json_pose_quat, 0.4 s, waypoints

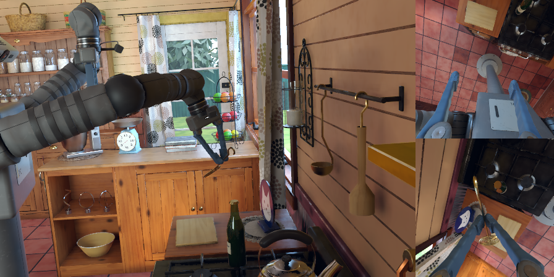R 678 5 1084, 33 -8 -94, -90 -32 -29, 3. L 312 136 1288, 0 0 -100, -6 -100 0, 124. Camera 366 -1252 1382, 21 96 -18, 97 -22 -7
{"right": {"position": [0.678, 0.005, 1.084], "rotation": [0.067, -0.798, 0.578, -0.158], "gripper": 0.003}, "left": {"position": [0.312, 0.136, 1.288], "rotation": [0.001, 1.000, -0.031, 0.000], "gripper": 0.124}}

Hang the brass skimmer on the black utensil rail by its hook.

{"right": {"position": [0.723, -0.150, 1.155], "rotation": [0.013, -0.854, 0.390, -0.345], "gripper": 0.000}}
